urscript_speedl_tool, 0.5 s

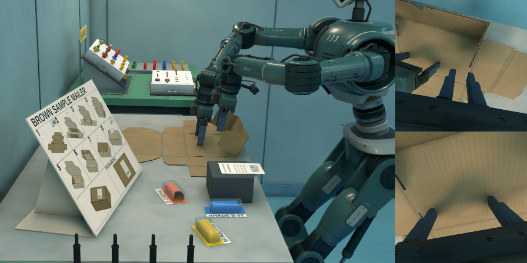R 30 583 1800, -12 99 -1, 7 0 -100, 99. L 91 494 1661, -15 97 18, 6 19 -98, 22. Base. Camera 1398, 1 30 95, 100 -4 0

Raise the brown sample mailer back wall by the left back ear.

speedl(in_tool([0.000, 0.000, 0.000, 0.00, 0.00, 0.00]), a=5) # right
rq_move(24) # right
speedl(in_tool([-0.129, 0.067, 0.025, -0.13, 0.21, 0.15]), a=5) # left
rq_move(137) # left
set_base([0.000, 0.000, 0.000])
